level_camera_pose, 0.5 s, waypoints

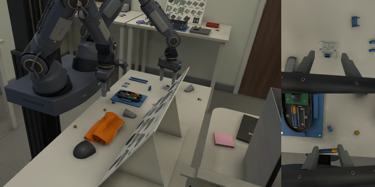R -119 561 990, 1 100 0, -20 0 -98, 42. L 183 567 1160, 0 100 0, -82 0 57, 60. Base. Camera 1413, 4 49 87, 100 -7 0
R470640497501600500480500402042 L546642540500600500418500557060 B500500500

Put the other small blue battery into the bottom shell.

R478637501500600500422500437032
